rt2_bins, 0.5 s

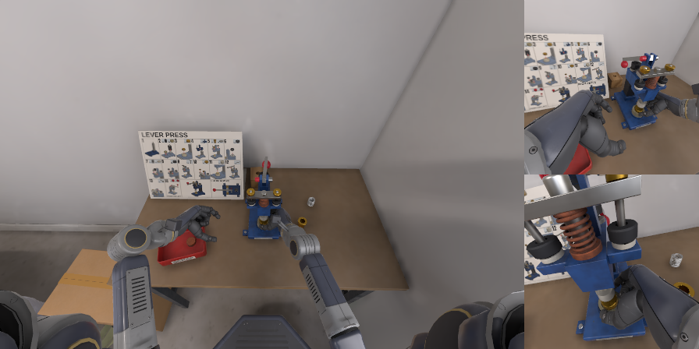R 488 -9 55, 23 68 -69, 93 -36 -4, 26, tips 15 18 124, 15 75 125, 6 43 74, -10 40 66, -21 40 59. L 400 149 172, 0 -64 -77, -100 1 -1, 40, tips 15 -9 124, 15 -84 125, 6 -43 74, -10 -40 66, -21 -40 59. Base. Head 0 49. Camera 110 1 752, 66 0 -75, 0 -100 0

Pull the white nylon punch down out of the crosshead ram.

0 127 128 149 170 107 148 186 128 128 128 128 128 128 128 128 128 128 128 128 128 127 129 128 128 128 128 128 128 147 128 128 128 128 128 128 128 128 128 128 128 128 128 128 128 128 128 128 128 128
